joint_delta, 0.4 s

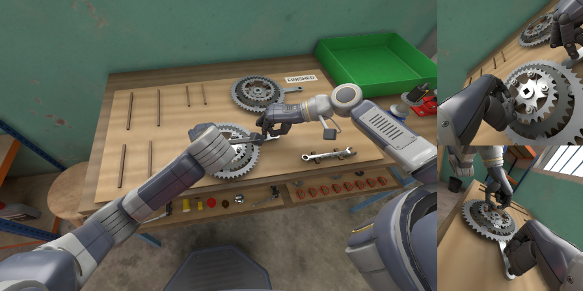R joints 74 67 -92 89 120 -60 -66, 457 -206 31, 5 34 -94, 37 87 34, 0, tips 21 44 81, 19 38 120, 6 44 74, -10 40 66, -23 39 60. L joints -5 35 -55 106 -8 -107 59, 427 -37 34, 8 0 -100, -100 -5 -8, 2, tips 17 -35 105, 18 -61 109, 7 -44 71, -10 -40 63, -21 -39 57. Torso joints 507. Base. Camera 101 -11 536, 55 -8 -83, -15 -99 0

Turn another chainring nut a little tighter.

R498491493492493502490500t500500500i498507503m500500500r500500500l500500500 L503498499503505502493498t504472480i507528477m500500495r500500495l500499497 T499 B500500500
